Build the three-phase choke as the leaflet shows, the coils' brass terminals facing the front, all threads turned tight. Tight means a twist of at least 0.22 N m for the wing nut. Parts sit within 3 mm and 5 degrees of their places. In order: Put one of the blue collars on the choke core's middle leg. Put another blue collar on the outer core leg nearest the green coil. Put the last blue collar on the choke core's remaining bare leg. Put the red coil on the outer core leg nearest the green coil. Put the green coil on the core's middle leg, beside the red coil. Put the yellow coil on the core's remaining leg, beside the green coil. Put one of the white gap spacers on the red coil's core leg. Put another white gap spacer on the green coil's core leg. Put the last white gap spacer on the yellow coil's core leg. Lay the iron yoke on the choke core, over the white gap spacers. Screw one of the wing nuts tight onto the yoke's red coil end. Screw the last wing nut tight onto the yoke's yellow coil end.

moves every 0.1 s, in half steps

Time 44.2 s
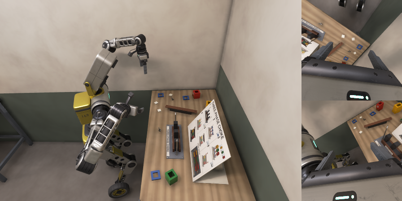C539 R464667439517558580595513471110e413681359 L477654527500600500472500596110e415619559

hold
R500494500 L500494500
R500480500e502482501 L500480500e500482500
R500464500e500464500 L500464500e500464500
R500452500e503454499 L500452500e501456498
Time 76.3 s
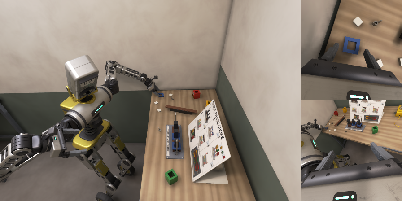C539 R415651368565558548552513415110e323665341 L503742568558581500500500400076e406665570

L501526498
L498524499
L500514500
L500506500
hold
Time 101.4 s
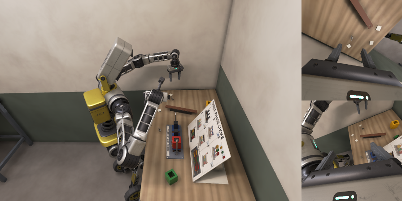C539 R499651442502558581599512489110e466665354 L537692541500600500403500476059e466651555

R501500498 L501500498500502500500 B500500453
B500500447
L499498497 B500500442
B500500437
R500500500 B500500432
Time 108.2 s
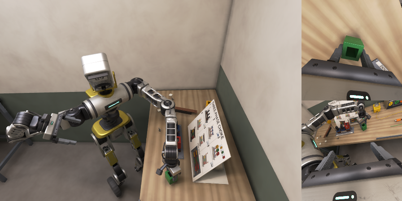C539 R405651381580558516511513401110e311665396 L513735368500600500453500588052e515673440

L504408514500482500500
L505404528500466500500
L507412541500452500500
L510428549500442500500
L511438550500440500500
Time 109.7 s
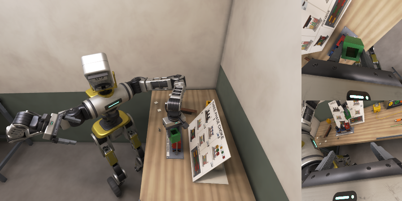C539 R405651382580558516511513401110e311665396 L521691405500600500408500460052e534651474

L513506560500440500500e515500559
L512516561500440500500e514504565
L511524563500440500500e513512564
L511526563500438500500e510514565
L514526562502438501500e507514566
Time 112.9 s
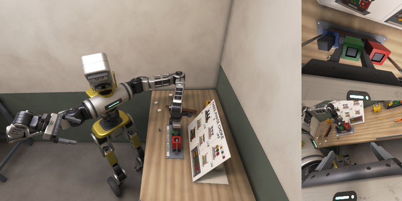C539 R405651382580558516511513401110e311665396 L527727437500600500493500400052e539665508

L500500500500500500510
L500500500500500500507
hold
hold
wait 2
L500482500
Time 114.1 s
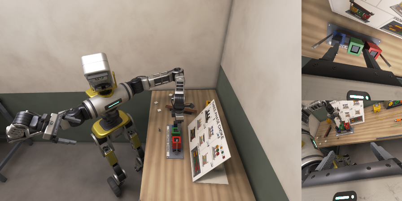C539 R405651382580558516511513401110e311665396 L533712443500600500503500400076e537661515

L569460570500464500500
L570460573500464500500
L570462573500464500500
L569462570502464501500
L569462570503464499500
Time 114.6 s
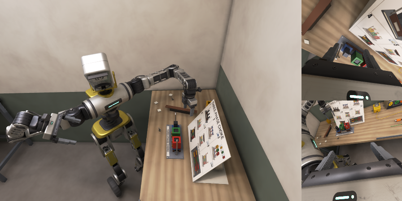C539 R405651382580558516511513401110e311665396 L552702462499600499537500407076e532663530

L570464571501464498500
L572476572501464498500
L572494572501464498500
L570520571501464498500
L567542569500464500500
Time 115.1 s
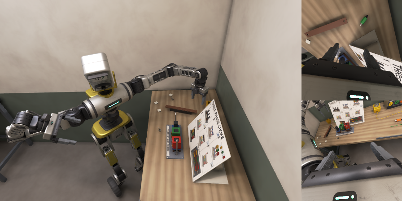C539 R405651382580558516511513401110e311665396 L571698481500600499566500425076e528665536

L565550568500464500500
L565550568501464498500
L565550568501464498500
L568550567501464498500
L566550566501464498500
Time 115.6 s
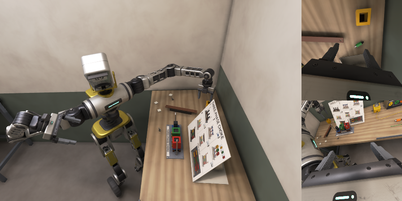C539 R405651382580558516511513401110e311665396 L589712500500600499587500451076e528666537

L564550565501464498500
L561552559501468498500e521496466
Re502502501 L553554550501474498500e522498460
L534550530501482498500
L516542513
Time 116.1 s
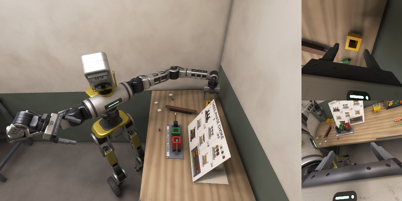C539 R405651382580558516511513401110e311665396 L603726515500600500597500476076e532667529

L504524502
L500508500500500500500
hold
hold
L501500498
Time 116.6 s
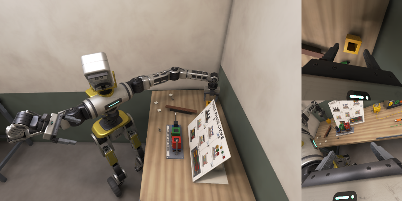C539 R405651382580558516511513401110e311665396 L603729515500600500597500477076e533667528

hold
hold
hold
L500510500
L501522498
L501532498
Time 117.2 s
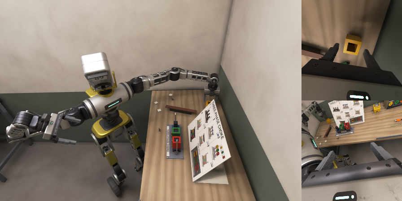C539 R405651382580558516511513401110e311665396 L604731515500600500597500477076e533668527

L501536498500500500492
L502532501
L501524498
L501514498
hold
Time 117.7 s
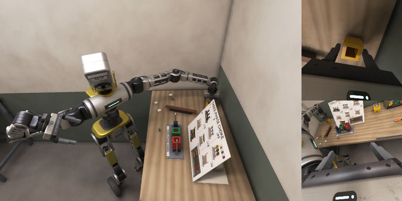C539 R405651382580558516511513401110e311665396 L604738514500600500597500477068e534670525

hold
L500500500500500500460
L500500500500500500460
L500500500500500500460
L500500500500500500490
L500500500500500500490
L500500500500500500490
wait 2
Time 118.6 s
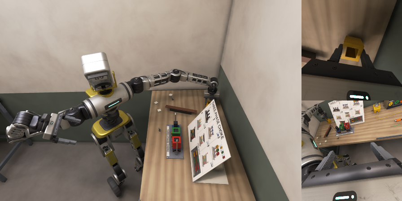C539 R405651382580558516511513401110e311665396 L604739514500600500597500477052e534670525

L500480500
L500456500
L500426500
L498402499
L495390493498506499500
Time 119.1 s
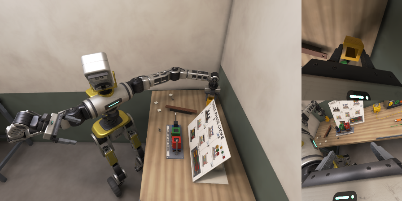C539 R405651382580558516511513401110e311665396 L604725515500600500597500477052e533667527

L490392485498516499500
L479408468500534500500
L470426451500550500500
L466446442500558500500
L463460443500562500500
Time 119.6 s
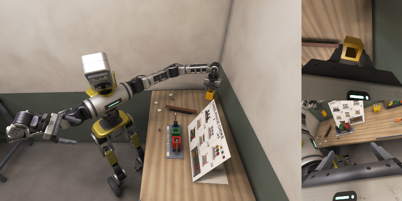C539 R405651382580558516511513401110e311665396 L598703505500600500584500445052e532663530

L461468442500562500500
L461470442500562500500
L458470443499562502500
L456472448499562502500
L451474452500562500500e495492504
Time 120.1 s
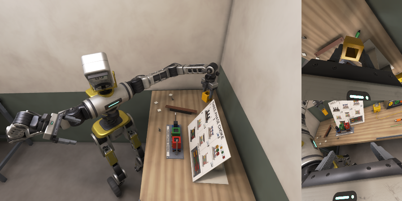C539 R405651382580558516511513401110e311665396 L587695490500600500539500408052e531662530

L447476455498562499500
L443478459498562499500
L441480463499560502500
L438482463501560503500
L437482465500562500500
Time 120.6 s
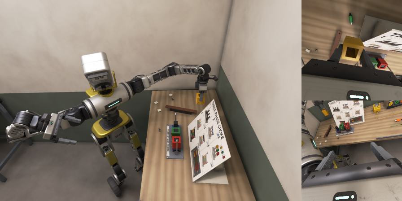C539 R405651382580558516511513401110e311665396 L572691479500600500482500402052e530662532

L436482467500562500500
L436482467500560500500
L435482464500560500500
L435482464499562502500
L437482465499562502500
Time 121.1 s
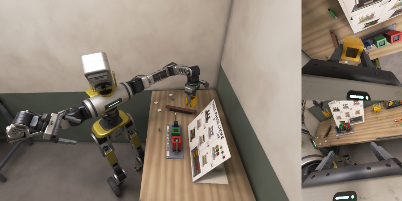C539 R405651382580558516511513401110e311665396 L554687470500600500430500428052e531661532

L437482465500562500500e504486489
L437482465500560500500e506484485
L437482465500560500500e508482477
Re497498505 L437490465500562500500
L439504466500560500500
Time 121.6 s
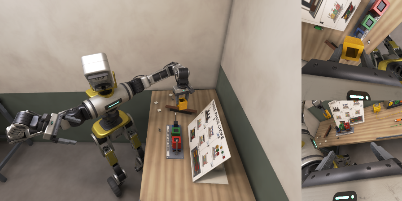C539 R405651382580558516511513401110e311665396 L537683461500600500402500479052e532657527

L449538472499548502500
L463572480499536502500
L481590489500520500500
L493590496
L499574502
